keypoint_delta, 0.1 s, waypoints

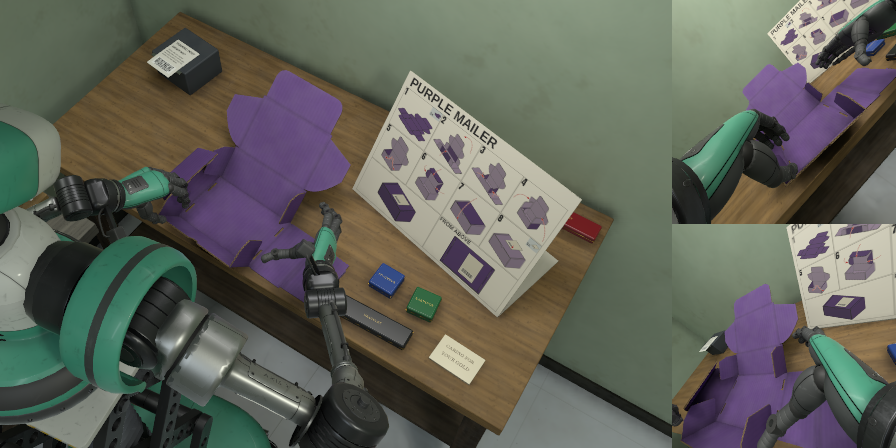R -91 1204 763, -70 42 58, 66 7 74, 96, tips 15 -36 106, 21 130 107, 4 130 108, -12 130 104, -30 123 86. L -327 1185 800, 21 96 17, -76 27 -59, 37, tips 15 -21 124, 21 -73 126, 4 -73 125, -13 -73 121, -27 -75 109. Base. Camera 2103, 0 84 54, 100 0 0

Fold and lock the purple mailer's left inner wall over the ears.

R500499500504502503498502496t499500501i500500500m500500500r500500500l500502498 L508519468505500508498491525t500500500i500500500m500501500r500500500l500500500 B500501500
